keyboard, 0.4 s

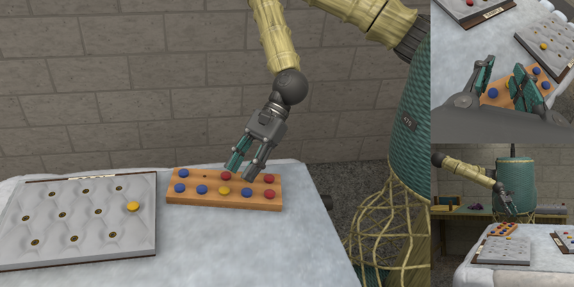R 62 553 642, -52 67 -53, -71 0 70, 40. Camera 681, 0 60 80, 100 0 0

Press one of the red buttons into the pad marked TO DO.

> d61 f23 w9 q4
